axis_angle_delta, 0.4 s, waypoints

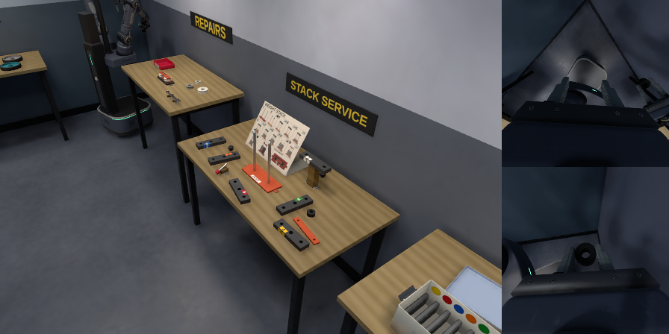R 400 -9 976, 24 67 -70, 94 -34 0, 39. L 341 241 1137, 0 0 -100, 47 -88 0, 62. Base. Camera -1716 -3317 1897, 62 53 -58, 65 -76 0

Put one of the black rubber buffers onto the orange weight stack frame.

right position: 0.0 0.0 10.1; gripper: 3.7
left position: 0.0 0.0 10.1; rotation: 0.05 -0.96 -0.26 0.1
base: 0.0 0.0 0.0
